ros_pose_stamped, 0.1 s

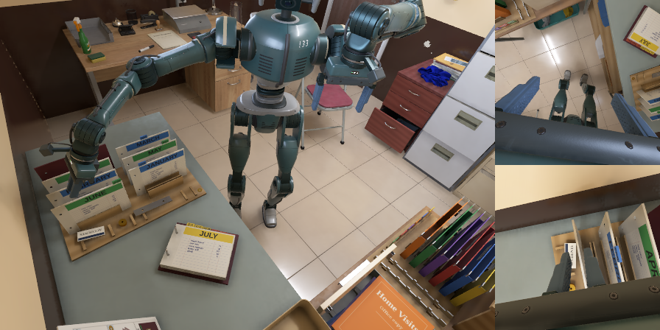R 564 -653 198, 28 -42 -86, -82 -57 1, 20. L 492 86 489, 0 0 -100, 0 -100 0, 110. Base. Camera 1089 -203 889, -68 8 -73, 4 100 8
right_pose: {position: {x: 0.5644, y: -0.6528, z: 0.1982}, orientation: {x: 0.856, y: -0.447, z: 0.229, w: 0.124}}
right_gripper: {position: 0.0204}
left_pose: {position: {x: 0.4917, y: 0.0862, z: 0.4893}, orientation: {x: -1.000, y: 0.000, z: 0.000, w: 0.000}}
left_gripper: {position: 0.1100}
base: {forward: 0.0000, left: 0.0000, turn_left: 0.000}

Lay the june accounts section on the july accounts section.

right_pose: {position: {x: 0.5642, y: -0.6530, z: 0.1981}, orientation: {x: 0.856, y: -0.447, z: 0.228, w: 0.125}}
left_pose: {position: {x: 0.4917, y: 0.0864, z: 0.4891}, orientation: {x: -1.000, y: 0.000, z: 0.000, w: 0.000}}
base: {forward: 0.0001, left: 0.0001, turn_left: 0.000}
